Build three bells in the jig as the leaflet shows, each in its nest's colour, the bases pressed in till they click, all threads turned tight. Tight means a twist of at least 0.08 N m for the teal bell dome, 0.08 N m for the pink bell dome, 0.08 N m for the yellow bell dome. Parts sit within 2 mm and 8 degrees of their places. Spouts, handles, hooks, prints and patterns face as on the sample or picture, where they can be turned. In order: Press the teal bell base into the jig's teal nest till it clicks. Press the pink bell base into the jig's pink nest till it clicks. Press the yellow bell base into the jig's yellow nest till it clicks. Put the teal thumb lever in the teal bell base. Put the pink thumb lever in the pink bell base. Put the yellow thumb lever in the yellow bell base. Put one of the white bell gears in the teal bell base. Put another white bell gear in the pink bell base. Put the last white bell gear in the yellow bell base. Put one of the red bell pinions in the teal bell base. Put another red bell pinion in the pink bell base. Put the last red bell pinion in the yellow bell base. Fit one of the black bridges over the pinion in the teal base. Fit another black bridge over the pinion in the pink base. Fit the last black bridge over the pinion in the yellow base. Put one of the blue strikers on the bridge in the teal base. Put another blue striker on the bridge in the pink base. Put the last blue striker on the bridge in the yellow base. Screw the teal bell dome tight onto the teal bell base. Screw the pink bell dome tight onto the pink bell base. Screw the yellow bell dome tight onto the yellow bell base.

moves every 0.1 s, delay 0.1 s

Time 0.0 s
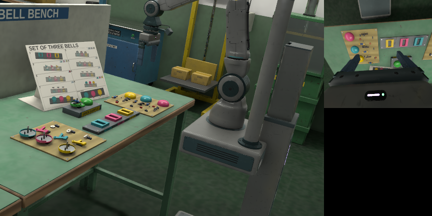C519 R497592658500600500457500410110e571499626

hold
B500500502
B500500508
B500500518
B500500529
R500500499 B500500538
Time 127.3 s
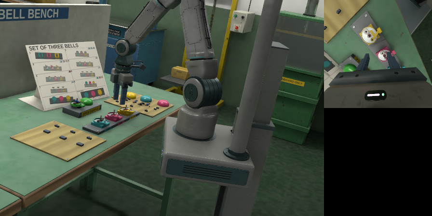C519 R475632634500600500549500413051e524505607

R521500553500529500500
R521500554501528500500
R521501554501528500500
R520501554500528499500
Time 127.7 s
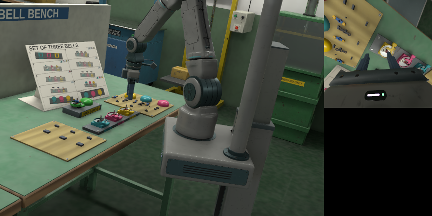C519 R485632655500600500511500401051e526507614

R520503553500528499500
R520506551500528500500
R517513543500527500500
R513520533500525500500
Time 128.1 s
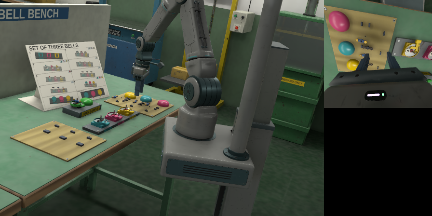C519 R494633676500600500472500404051e526511623

R506521519501520500500
R503517508501513500500
R501509501501506500500
hold
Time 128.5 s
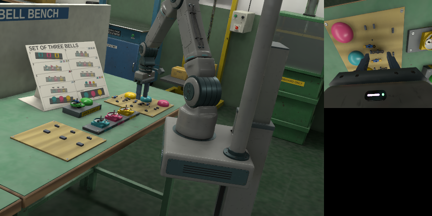C519 R497641683500600500449500414051e523516631

R500500500500500500500
hold
hold
R500506500
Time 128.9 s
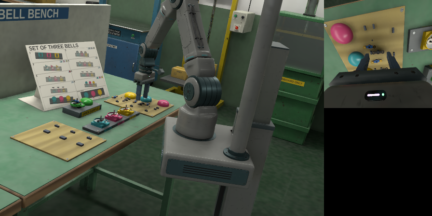C519 R497641683500600500448500414051e523517631

R499512500500501500500
R499515500
R500512500
R501508499
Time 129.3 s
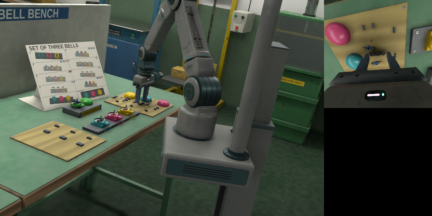C519 R497645683500600500448500415051e522519633

R500505500
hold
hold
hold
R500500500500500500482
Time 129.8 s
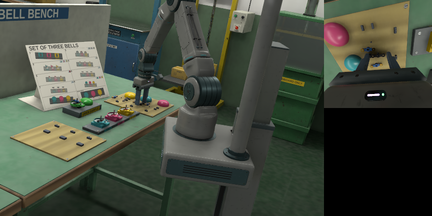C519 R497647683500600500448500415051e521520634

hold
hold
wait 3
R500493500
R500485499
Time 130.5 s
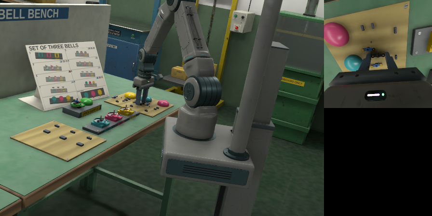C519 R497647683500600500448500415042e521520634

R499475495
R496472489500499500500
R492474479
R489480469500498500500
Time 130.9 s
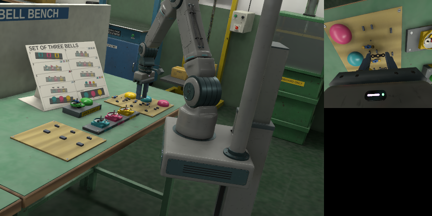C519 R496639681500600500448500415042e523515629

R485488458
R482494452500498500500
R481498448
R481499447499498500500
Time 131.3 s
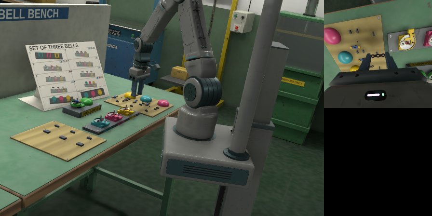C519 R490633666500600501450500413042e523509618

R481500447
R481500447500498500500
R481500447
R481500448500498500500
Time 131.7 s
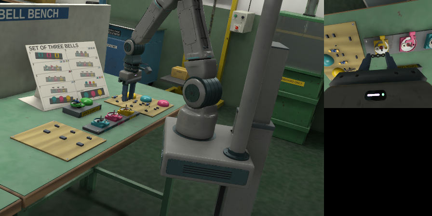C519 R481633645500600500452500412042e521506608

R483501454
R486503461499499500500
R491506473499499500500
R494508484
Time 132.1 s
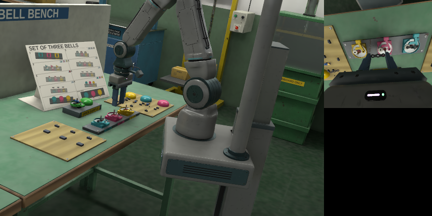C519 R473634627500600501454500411042e519505600

R497506494
hold
hold
hold
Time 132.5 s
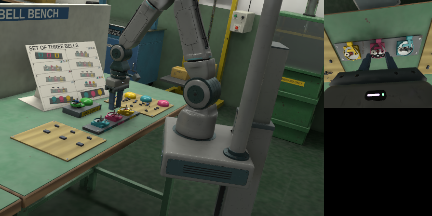C519 R471636622500600500454500411042e517506600

hold
hold
R500500501
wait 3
R500502500
R500504499
R500505499
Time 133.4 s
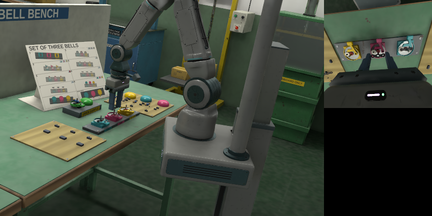C519 R471636623500600500454500411042e516506600

R500505500
R500507500
R500508500
R500509500
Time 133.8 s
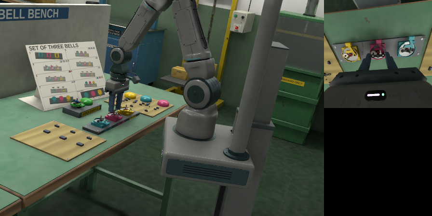C519 R471639623500600500454500411042e515507601

R500510500
R500508500
R500505500
hold
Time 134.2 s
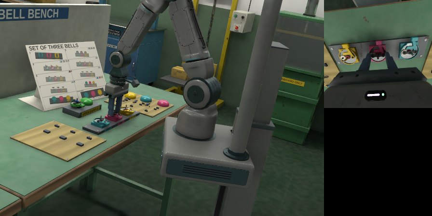C519 R471642623500600500454500411042e512509602

hold
hold
R500500500500500500510
R500500500500500500507
